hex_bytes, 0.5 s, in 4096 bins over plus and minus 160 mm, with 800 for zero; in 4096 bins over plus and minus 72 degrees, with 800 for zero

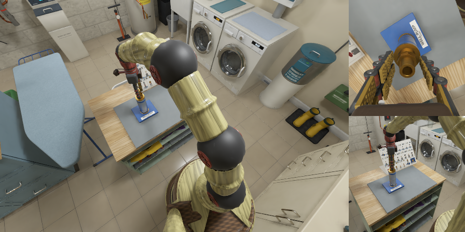R -221 691 563, 0 100 -1, 12 -1 -99, 49. Camera 1733, 0 87 49, 100 0 0

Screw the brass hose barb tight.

81E83F48B800800801A14
